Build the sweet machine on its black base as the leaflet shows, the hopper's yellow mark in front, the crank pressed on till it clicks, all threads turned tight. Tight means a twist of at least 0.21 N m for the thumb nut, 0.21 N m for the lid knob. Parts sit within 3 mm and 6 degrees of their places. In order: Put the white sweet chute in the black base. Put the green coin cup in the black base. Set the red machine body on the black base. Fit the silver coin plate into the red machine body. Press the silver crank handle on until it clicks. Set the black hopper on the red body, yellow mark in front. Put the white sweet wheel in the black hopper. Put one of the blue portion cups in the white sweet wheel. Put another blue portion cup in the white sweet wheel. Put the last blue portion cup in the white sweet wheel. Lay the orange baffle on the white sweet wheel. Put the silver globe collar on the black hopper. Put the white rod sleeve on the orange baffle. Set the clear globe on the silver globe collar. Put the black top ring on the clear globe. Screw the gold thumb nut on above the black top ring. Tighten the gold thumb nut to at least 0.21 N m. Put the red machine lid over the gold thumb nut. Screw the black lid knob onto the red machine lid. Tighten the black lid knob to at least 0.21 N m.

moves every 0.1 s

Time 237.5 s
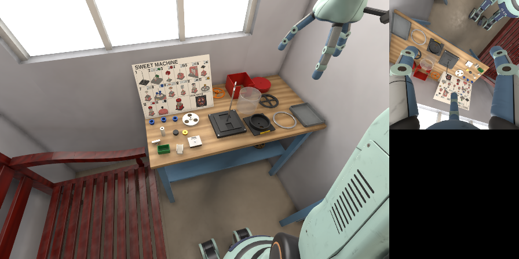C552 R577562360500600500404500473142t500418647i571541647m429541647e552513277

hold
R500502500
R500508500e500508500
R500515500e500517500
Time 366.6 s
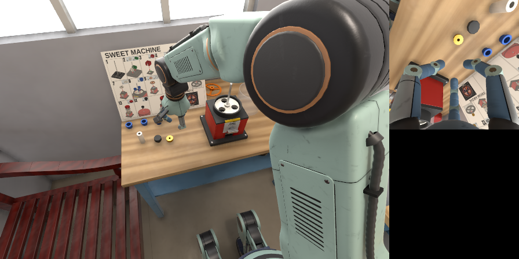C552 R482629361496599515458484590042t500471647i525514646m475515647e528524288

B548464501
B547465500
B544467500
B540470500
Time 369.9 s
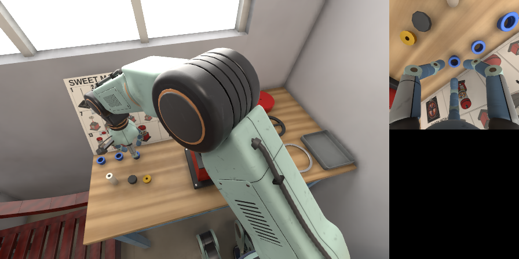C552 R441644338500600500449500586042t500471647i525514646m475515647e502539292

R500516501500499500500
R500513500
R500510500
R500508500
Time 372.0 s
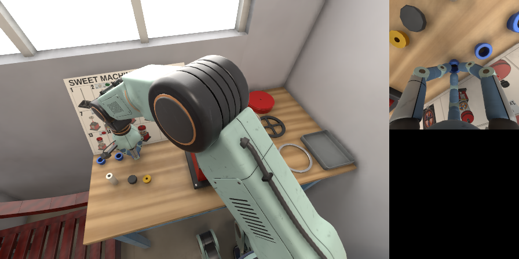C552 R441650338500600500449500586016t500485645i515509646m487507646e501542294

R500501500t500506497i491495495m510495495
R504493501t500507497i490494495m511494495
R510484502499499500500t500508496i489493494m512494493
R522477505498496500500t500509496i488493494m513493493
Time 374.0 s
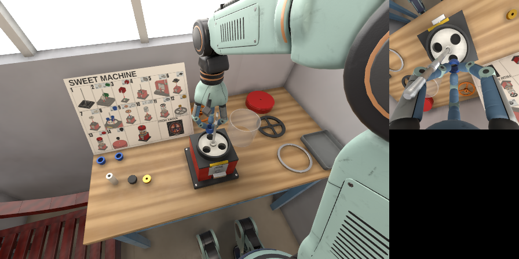C552 R512608339504599485425512564015t500485646i515509646m487507646e540514273

R504513495
R500509500
hold
R500500500
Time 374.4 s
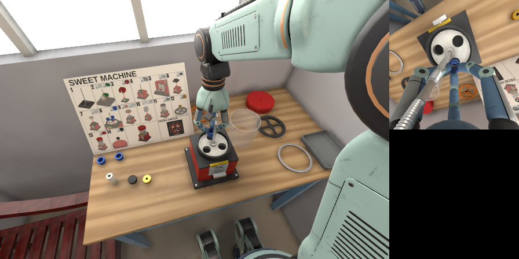C552 R513611338504599485425513564015t500485646i515509646m487507646e541514273

hold
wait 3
R500501500
R499504500
R499506501
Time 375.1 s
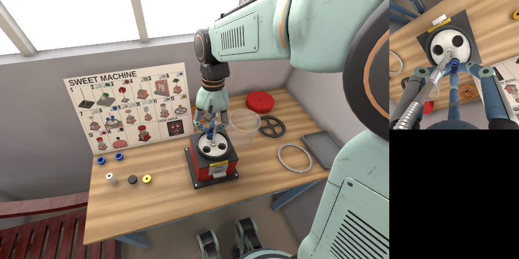C552 R513612338504599485425513564015t500485646i515509646m487507646e540514274

R500506501
R500505501
R500505500501500500500
R500506500
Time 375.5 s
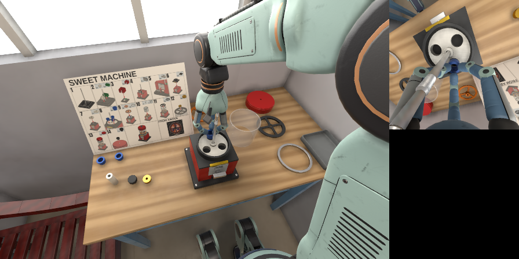C552 R512614339504599485425513564015t500485646i515509646m487507646e540514275

R500506500
R500505501
hold
R500501500
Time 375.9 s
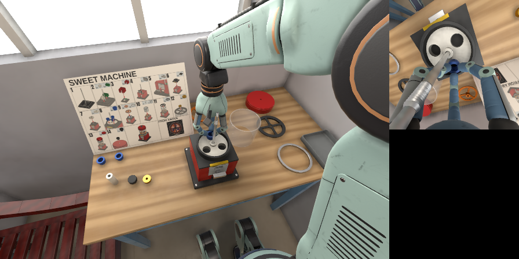C552 R512616339504599486425513564015t500485646i515509646m487507646e540515275

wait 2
Rm513493492
Rt500504498i492495496m507496496
Rt500497500i500500499m498501499
Rt500494501i504502501m494504501
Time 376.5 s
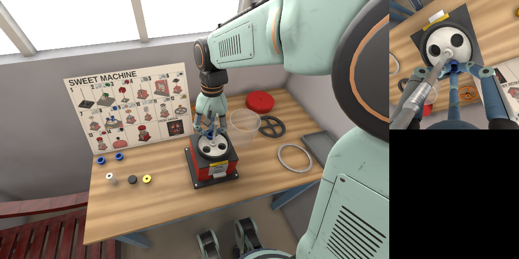C552 R512616339504599486425513565016t500484646i515509645m487507645e540515275

Rt500493501m493505501
Rt500495501
R499496501t500498501
R496487504m496503502
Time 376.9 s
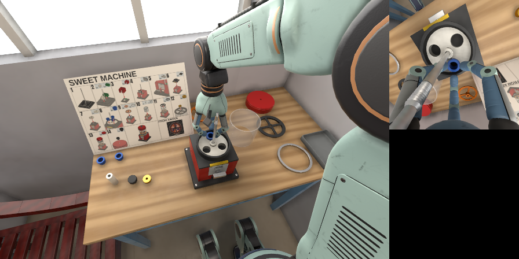C552 R512615339504599486425512565027t500478647i519511646m482511646e540515275

R488483510t500493500i507504500m492505501
R473491518502501500500m494503500
R459503522503501501500
R451510516503501501500
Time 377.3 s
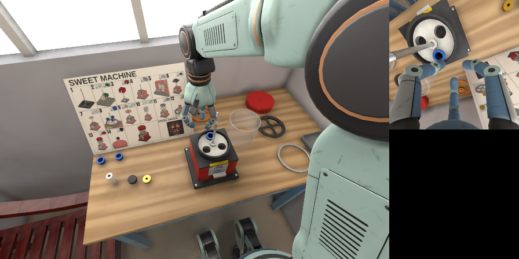C552 R501612346504599488425511566041t500471647i524514646m475514647e536517280

R449513508503501501500
R447515502503501501500
R447516498503501501500
R448517495502501501500
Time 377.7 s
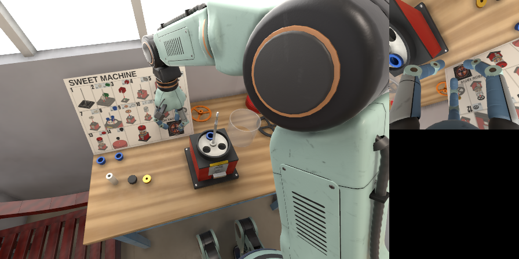C552 R482617348503600491426508567042t500471647i525515647m475514646e526524287

R450518493502501502500
R449519491503501502500
R449520489503501501500
R450521488502501501500
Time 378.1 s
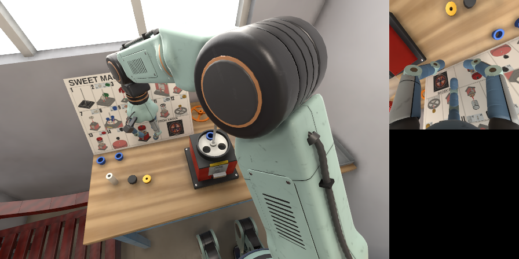C552 R457626344502600495427505568042t500471647i525515647m475514646e514531291

R451521489502501502500
R451522488502501502500
R454523488502501501500
R458523490502501501500
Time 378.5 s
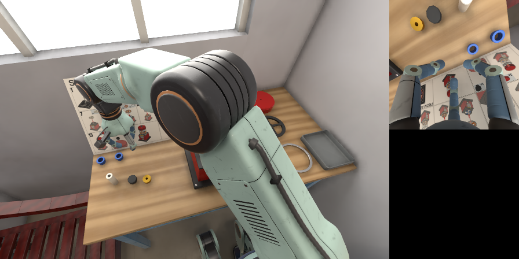C552 R436636339501600498428502569042t500471647i525515647m475514646e501541292

R465520492502500501500
R475515495
R486509497501500501500
R495504499
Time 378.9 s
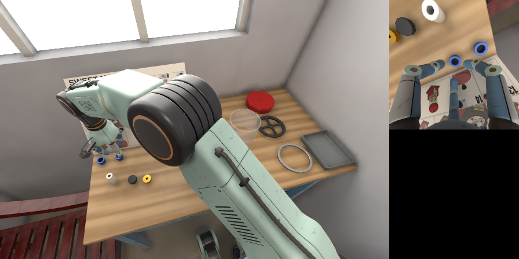C552 R424643336501600500428501570042t500471647i525515647m475514646e493548292

R499501500
hold
hold
hold
R501507501
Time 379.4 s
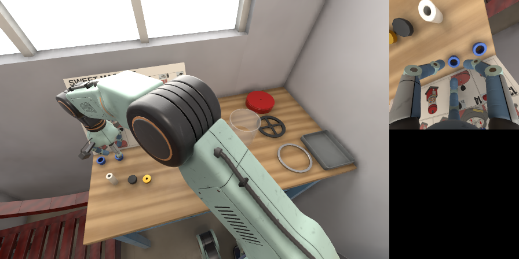C552 R424643336500600500428500570042t500471647i525515647m475514646e493549292

R501513501
R501515501
R500513500
R500511500
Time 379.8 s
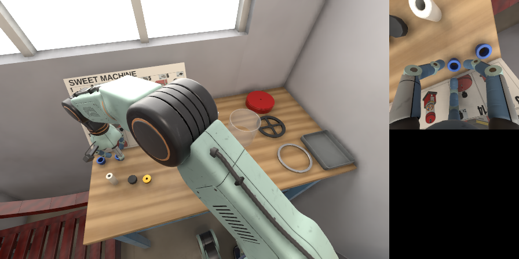C552 R424649336500600500428500570042t500471647i525515647m475514646e492551293

R500508500
R500504500
hold
Rt500505500i496498500m504498500
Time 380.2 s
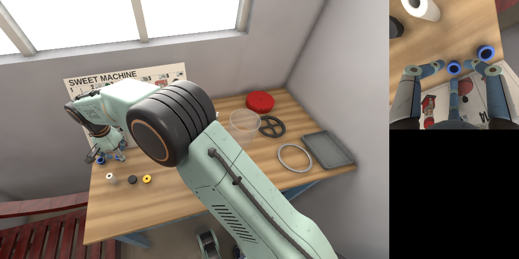C552 R424651336500600500428500570042t500471647i525515647m475514646e491552294

hold
Rt500505500i496498500m504498500
Rt500505500i496498500m504498500
Rt500505500i496498500m504498500
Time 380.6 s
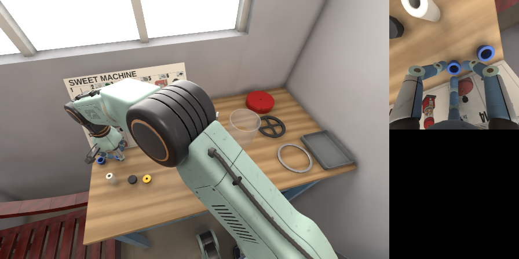C552 R424651336500600500428500570032t500477647i521512647m479512646e491552294

Rt500505500i496498500m504498500
Rt500505500i496497500m504498500
Rt500505500i496497500m504498500
Rt500503498i496498498m504498498
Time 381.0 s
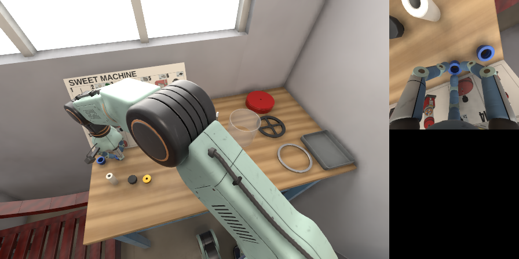C552 R424650336500600500428500570024t500481647i518511647m482511647e491551294

Rt500505497i493496496m507496496
R500501500500501500500
Rt500506498i493496497m507496497
R500502500500500500500t500505499i494496498m506496498
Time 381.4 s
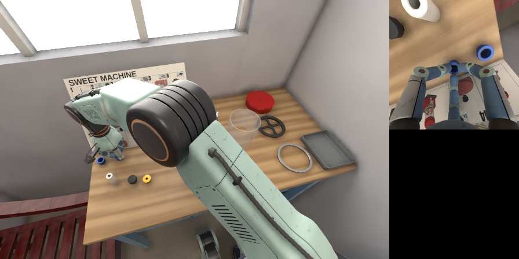C552 R424650336500600500429500570016t500485645i515509645m485508645e491551294

Rt500505499i493496498m507496498
Rt500506498i492495497m508495497
R501501500t500507497i491494495m509495495
R505493498i490494495m511494495
R510484495t500508496i489493494m512494494
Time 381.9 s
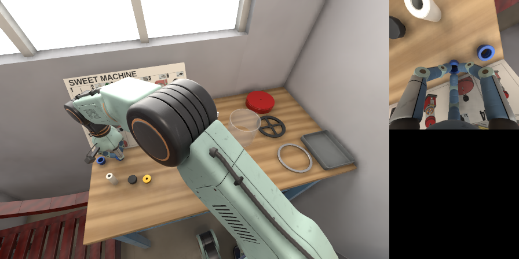C552 R424650336500600500429500570016t500486646i514509646m485508646e492550293

R522477489501499501500t500509495i488492493m513493493
R534477482501499502500t500510495i487492492m514493492
R541476479
R542476480500499502500
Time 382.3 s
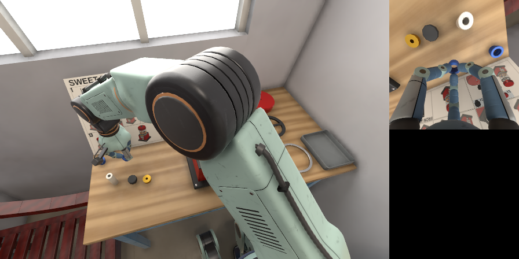C552 R438639329498600502428497569015t500486645i514509646m485508646e504535287

R542476480500499502500
R543476480
R543476481500499501500
R543476483500499501500
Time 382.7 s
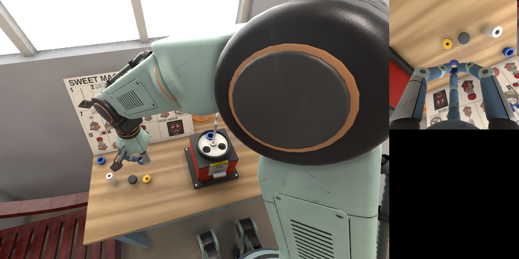C552 R456629321494600502427494568015t500486646i514509646m485508646e522520278

R544476484500499501500
R545477484500499501500
R545477485500499501500
R545477487500500501500
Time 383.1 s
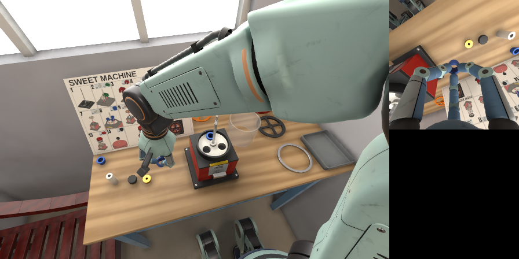C552 R475619314491600503426491567015t500486646i514509646m485508646e540511265

R546478489500500501500
R547479490500499501500
R548479493
R548480497500499500500
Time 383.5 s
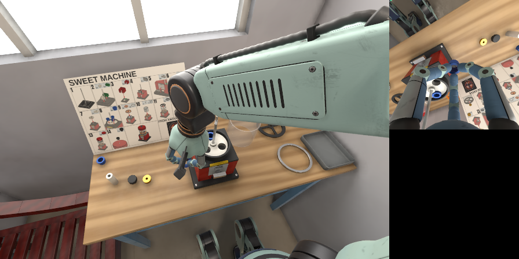C552 R496609310489599504426489567015t500486646i514509646m485508646e555508249

R549482503501499501500
R548485510
R544492521500500500500
R536499533500500501500
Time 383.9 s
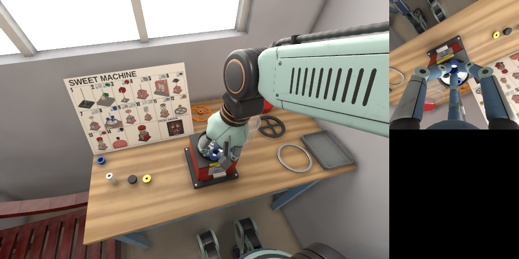C552 R516604314486599504426487566015t500486646i514509646m485508646e555508237

R524507538
R512513536501499500500
R504516523
R501514509
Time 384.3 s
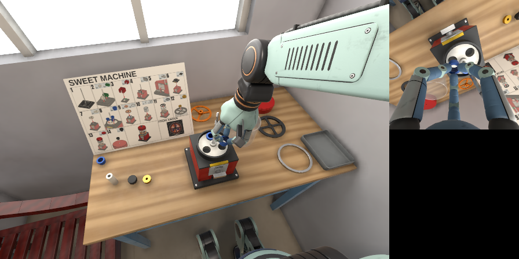C552 R523608327485599504426486565015t500486646i514509646m485508646e549508247

R500508502
hold
hold
R500500500
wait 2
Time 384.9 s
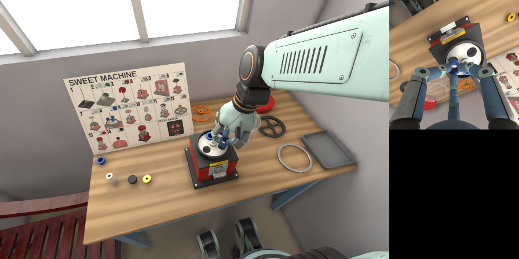C552 R523610327486599505426486565015t500486646i514509646m485508646e548508249

hold
R500501500
R500504500
R500506500
R500506500
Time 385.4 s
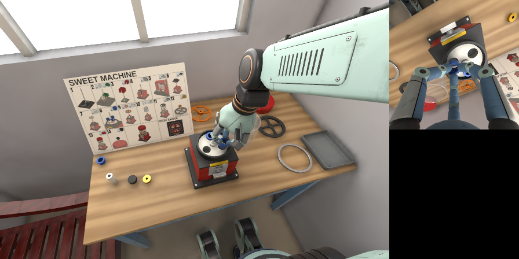C552 R523612327486599505426486565015t500486646i514509646m485508646e548508249

R500505500500500501500
R500505500
R500506500
R500506500
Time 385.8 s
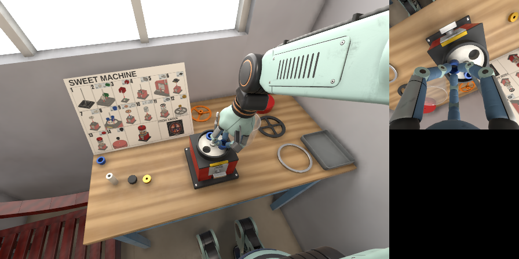C552 R523615327485599505426485565015t500486646i514509646m485508646e548508251

R500505500
R500503500
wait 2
Ri486491492m514492492
Rt500506497i490494495m510495495
Rt500499499i499499498m502499498
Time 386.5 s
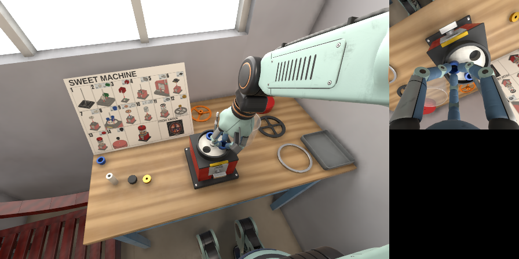C552 R523616327485599505426485565015t500485646i514509646m485508646e548508251

Rt500493501i504502501m496503501
Rt500493501i505503501
Rt500494502i505503502m495504502
R500499499t500494502
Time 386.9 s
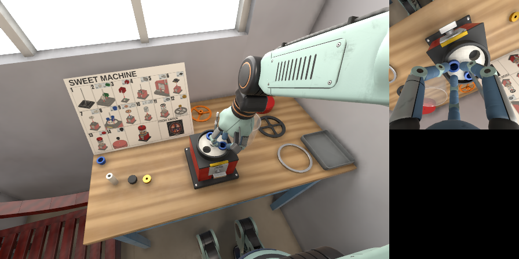C552 R523616327485599505426485565024t500482645i518511647m482511647e548508251

R502490495t500493502i501500500m499501500
R503481489499500499500t500488502i505502500m495503500
R500482473t500492500i506503500m494503500
R492491459499501498500t500496500
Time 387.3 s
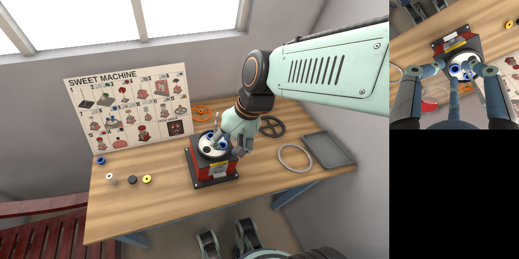C552 R523609319486599504426487566039t500470647i523513647m477513647e550507243

R476499461t500500499
R459505473499501498500
R448509486499501498500i501501500
R445510495499501498500
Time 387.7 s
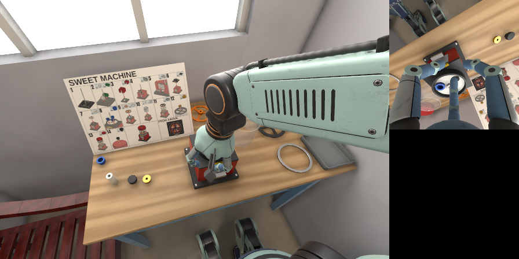C552 R508611309489599504426489567041t500471647i525514647m475514647e557508242

R443512501498501499500
R444513504498501499500
R444514507
R443514508500500499500
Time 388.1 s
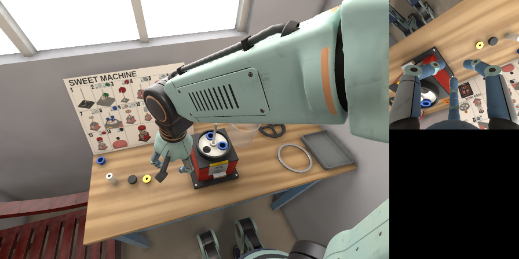C552 R481617311493600502427493568041t500471646i525515647m475514647e547509259

R444515510500501499500
R445516512499501499500
R446516513
R446517514500500499500
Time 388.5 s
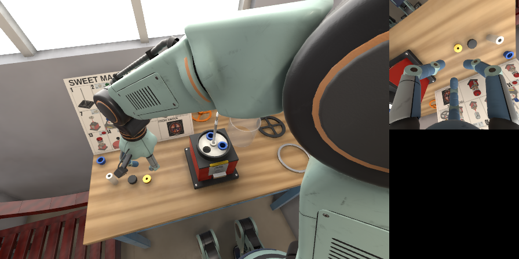C552 R458623315495600501427496568041t500471646i525515647m475514647e528516273

R445518515500501499500
R446519515
R447519516500501500500
R448519517500501499500
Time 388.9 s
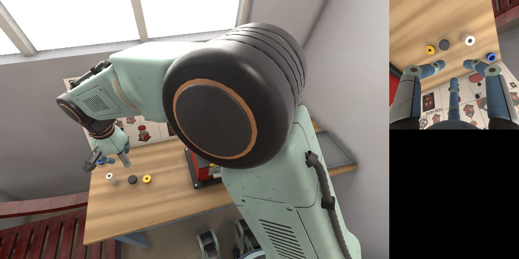C552 R435631322498600501428498569041t500471646i525515647m475514647e508528282

R448521518
R450521518500500500500
R453521517500500500500
R458519516500500499500
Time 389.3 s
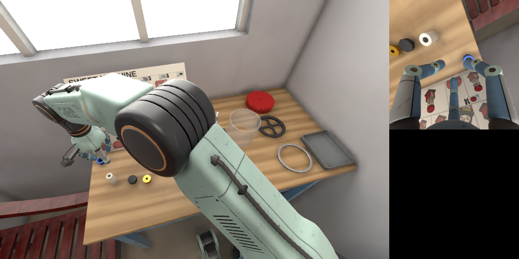C552 R415639329500600500428500570041t500471646i525515647m475514647e490547288

R469515512
R481510508
R491505504500501501500
hold
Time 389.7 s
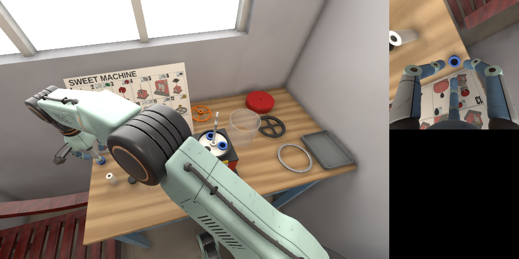C552 R408643332500600500429500570041t500471646i525515647m475514647e482561290

hold
R500500500
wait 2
R500507500
R499514500500499500500
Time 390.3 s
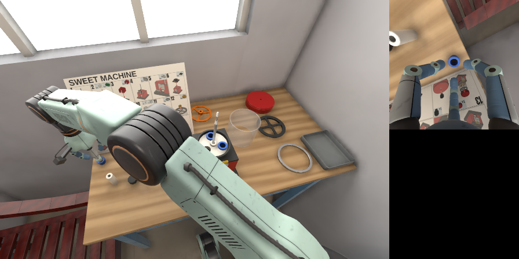C552 R408644332500600500429500570041t500471646i525515647m475514647e482561290

R499516500
R500514500
R500510500
R500508500
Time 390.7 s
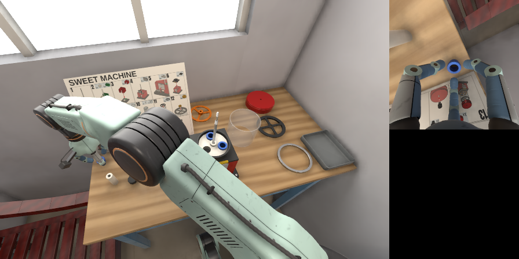C552 R408650332500600500428500570041t500471646i525515647m475514647e481563291

hold
hold
R500500500
Rt500505500i495497500m505497500
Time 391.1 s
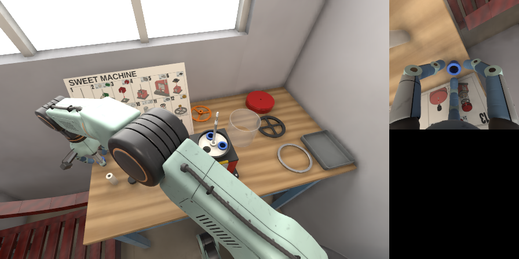C552 R408651332500600500428500570041t500471646i525515647m475514647e481564291

hold
Ri495497500m505497500
Rt500505500i495497499m505497499
Ri495497499m505497499
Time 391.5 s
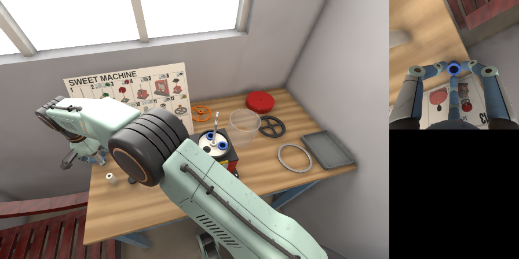C552 R408651332500600500428500570028t500478647i519511647m481511647e481564291

Rt500505500i495497500m505497500
Rt500502499i497498499m503498499
Rt500507497i491495496m509495496
Rt500511494i485491491m515491491
Rt500507497i492495495m509495495
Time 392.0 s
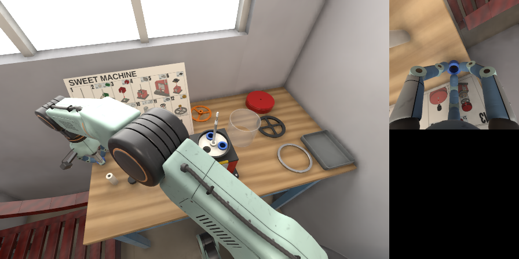C552 R407651332500600500428500570018t500482645i514508645m486508645e481564291

Rt500504498i496497497m505497497
Ri497498499m503498499
Rt500502499i496498498m505498498
Rt500503499i495497498m506497498
Rt500504499i494496497m507496497
R502496500t500505498i493496496m508496496
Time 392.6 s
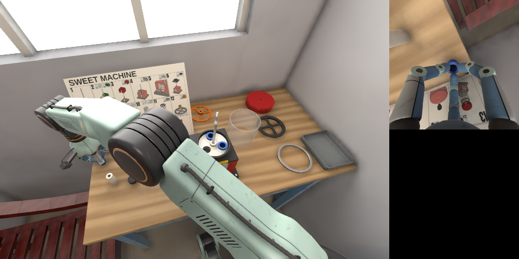C552 R407650332500600500428500570017t500482645i514508644m486508645e481564291

R506486499501500499500t500506498i491495496
R516476498t500507497i490495495m509495495
R531470496502499498500t500508496i489494494m510494494
R542470496502498497500t500509496i488493494m511494494
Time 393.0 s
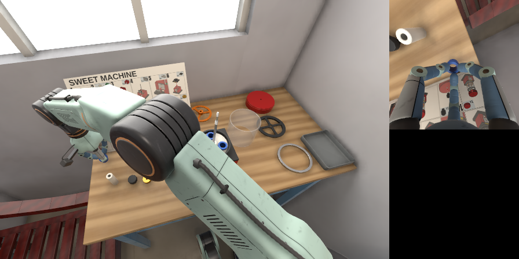C552 R415642331502600502428500569017t500482645i514508645m487507645e487552289

R547471496502499497500
R550473496502499498500
R551475496501499497500m512494493
R551476495501499497500
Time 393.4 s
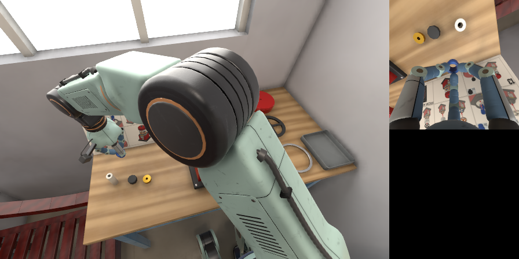C552 R436630329504600505427500568017t500482645i514508645m487507645e503534285

R551477495501499497500
R552477496502499497500
R551478496
R552479496501499498500
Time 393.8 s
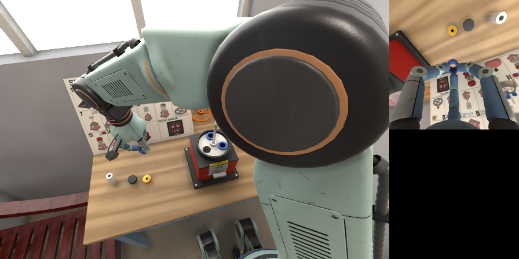C552 R458620327507599508426500567017t500482645i514508645m487507645e520521278

R552480496501499497500
R553481496501499497500
R552482497
R553483497501500498500
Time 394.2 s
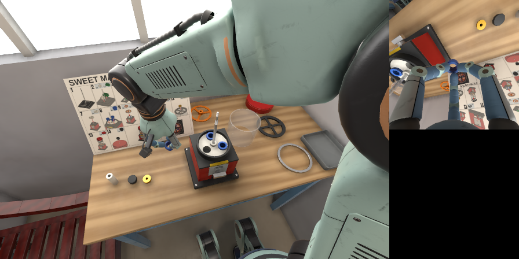C552 R481612325509599509425500566017t500482645i514508645m487507645e536513268

R553485497501500498500
R552488497501500498500
R549494498
R536502499500499498500
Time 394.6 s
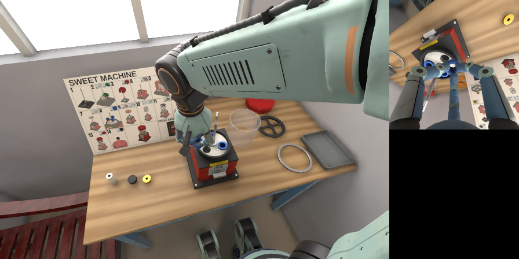C552 R503607324510599511424500566017t500482645i514508645m487507645e549509257

R517511500
R504512501
hold
R500501500
